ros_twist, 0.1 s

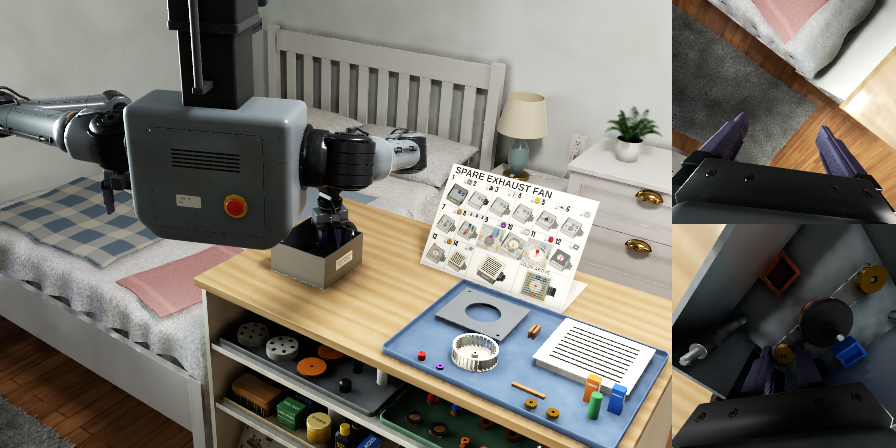R 525 -111 36, 3 -1 -100, -56 83 -2, 30. L 331 401 181, 1 0 -100, 0 -100 0, 94. Base. Camera -1273 -488 1004, 88 18 -44, 20 -98 2

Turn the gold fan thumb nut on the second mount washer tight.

right_twist: {linear: {x: 0.000, y: -0.004, z: 0.006}, angular: {x: -0.04, y: -0.01, z: 0.95}}
right_gripper: {position: 0.038}
left_twist: {linear: {x: 0.000, y: 0.000, z: 0.000}, angular: {x: 0.00, y: 0.00, z: 0.00}}
left_gripper: {position: 0.094}
cmd_vel: {linear: {x: 0.000, y: 0.000}, angular: {z: 0.00}}
